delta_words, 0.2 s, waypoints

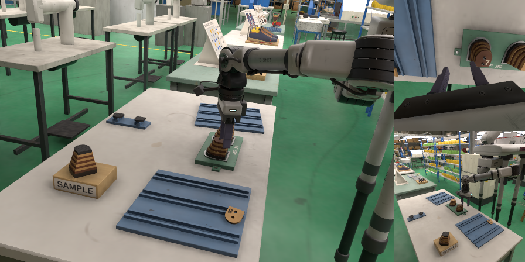R 111 396 892, 1 100 1, -7 -1 100, 49. Base. Camera 494, 3 39 92, 100 -8 0

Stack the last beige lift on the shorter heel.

R right 4 down 8 near 104 ccw 27 B500500500
